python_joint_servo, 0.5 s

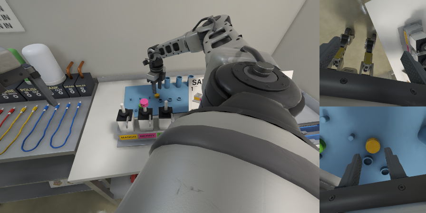R joints 91 75 -122 66 -76 63 -9, 385 -581 67, -2 0 -100, -6 -100 0, 42. L joints 117 -1 -98 80 -62 87 -102, 396 -78 334, 0 0 -100, 0 -100 0, 110. Torso joints 462. Base. Head -61 46. Camera 80 -71 536, 34 -61 -72, -87 -49 0
right.servo_j([1.590, 1.316, -2.128, 1.158, -1.332, 1.100, -0.163])
right.gripper.move(0.042)
left.servo_j([2.043, -0.009, -1.717, 1.391, -1.080, 1.520, -1.788])
left.gripper.move(0.110)
torso.move(0.462)
base.move(0.000, 0.000, 0.000)
head.move(-1.057, 0.798)

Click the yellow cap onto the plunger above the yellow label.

right.servo_j([1.525, 1.289, -2.128, 1.120, -1.292, 1.028, -0.187])
left.servo_j([2.043, -0.010, -1.716, 1.389, -1.079, 1.521, -1.789])
